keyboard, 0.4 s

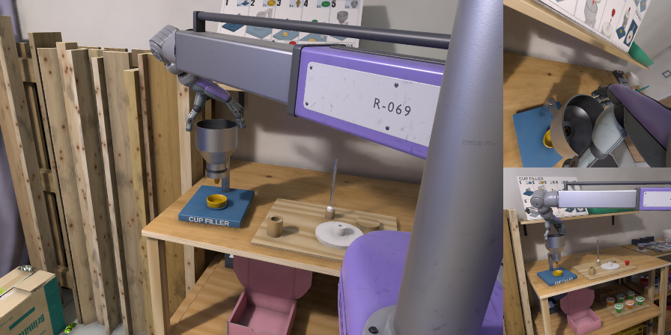R -88 252 947, 0 100 0, 93 0 37, 93, tips 15 -18 117, 21 118 111, 4 116 116, -13 115 114, -28 106 96. Camera 1300, 1 36 93, 100 -3 0

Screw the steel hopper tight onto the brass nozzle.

> a1 s2 q47 thumb 2 0 0 index 0 -5 4 middle 0 -2 2 ring 0 2 -1 little -1 5 -3
